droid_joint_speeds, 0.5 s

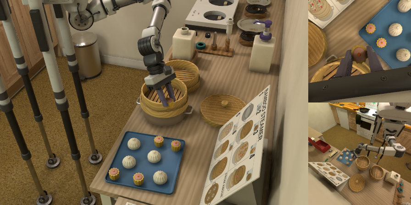R joints -10 106 97 118 104 63 -66, 599 -398 170, 31 -35 -89, -74 -67 1, 31. Torso joints 669. Base. Camera 537 -1369 972, 0 77 -64, 100 -3 -3

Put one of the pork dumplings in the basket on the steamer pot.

[-0.39, 0.05, -0.04, 0.31, 0.03, -0.06, -0.03, 0.73, -0.002, 0.000, 0.000, 0.000]
